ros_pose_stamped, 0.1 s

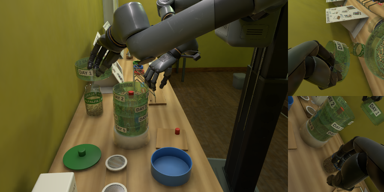R 398 178 939, 18 -7 -98, 76 64 9, 29, tips 17 24 124, 26 69 125, 6 70 125, -15 69 121. L 576 384 1065, 52 2 -85, -31 94 -17, 0, tips 17 -40 122, 24 -53 124, 6 -51 124, -13 -54 121. Base. Camera 385 983 1273, 8 -90 -43, -100 -9 1
right_pose: {position: {x: 0.3977, y: 0.1783, z: 0.9386}, orientation: {x: 0.422, y: 0.901, z: 0.006, w: 0.096}}
right_gripper: {position: 0.0287}
right_thumb: {thumb_x: 0.0166, thumb_y: 0.0242, thumb_z: 0.1240}
right_index: {index_x: 0.0256, index_y: 0.0693, index_z: 0.1246}
right_middle: {middle_x: 0.0056, middle_y: 0.0696, middle_z: 0.1247}
right_ring: {ring_x: -0.0146, ring_y: 0.0694, ring_z: 0.1208}
left_pose: {position: {x: 0.5758, y: 0.3844, z: 1.0654}, orientation: {x: -0.172, y: 0.947, z: -0.039, w: 0.268}}
left_gripper: {position: 0.0000}
left_thumb: {thumb_x: 0.0170, thumb_y: -0.0401, thumb_z: 0.1224}
left_index: {index_x: 0.0241, index_y: -0.0534, index_z: 0.1239}
left_middle: {middle_x: 0.0056, middle_y: -0.0512, middle_z: 0.1237}
left_ring: {ring_x: -0.0132, ring_y: -0.0538, ring_z: 0.1211}
base: {forward: 0.0000, left: 0.0000, turn_left: 0.000}

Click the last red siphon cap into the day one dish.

right_pose: {position: {x: 0.3725, y: 0.2218, z: 0.9163}, orientation: {x: 0.417, y: 0.906, z: 0.009, w: 0.075}}
right_gripper: {position: 0.0286}
right_thumb: {thumb_x: 0.0167, thumb_y: 0.0247, thumb_z: 0.1240}
right_index: {index_x: 0.0253, index_y: 0.0688, index_z: 0.1245}
right_middle: {middle_x: 0.0056, middle_y: 0.0691, middle_z: 0.1246}
right_ring: {ring_x: -0.0143, ring_y: 0.0690, ring_z: 0.1207}
left_pose: {position: {x: 0.5306, y: 0.3900, z: 1.0801}, orientation: {x: -0.206, y: 0.941, z: -0.029, w: 0.268}}
left_thumb: {thumb_x: 0.0228, thumb_y: -0.0760, thumb_z: 0.1018}
left_index: {index_x: 0.0221, index_y: -0.0325, index_z: 0.1129}
left_middle: {middle_x: 0.0056, middle_y: -0.0415, middle_z: 0.1184}
left_ring: {ring_x: -0.0122, ring_y: -0.0474, ring_z: 0.1183}
